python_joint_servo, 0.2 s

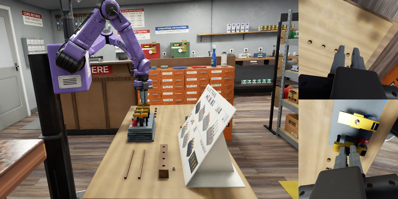R joints 144 -2 22 116 -12 -37 128, 423 -110 163, 0 0 -100, -99 -17 0, 9. L joints 130 43 43 119 -51 -74 -104, 434 183 196, 0 0 -100, 7 100 0, 17. Torso joints 827. Base. Camera 231 -1293 474, 18 95 -25, 98 -20 -5
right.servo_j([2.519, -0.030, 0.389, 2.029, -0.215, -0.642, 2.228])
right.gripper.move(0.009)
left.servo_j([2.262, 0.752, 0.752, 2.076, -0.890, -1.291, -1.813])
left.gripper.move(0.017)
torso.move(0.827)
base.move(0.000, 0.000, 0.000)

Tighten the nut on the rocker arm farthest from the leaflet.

right.servo_j([2.570, -0.162, 0.331, 2.031, 0.051, -0.604, 2.609])
right.gripper.move(0.000)
left.servo_j([2.263, 0.754, 0.751, 2.077, -0.891, -1.291, -1.814])
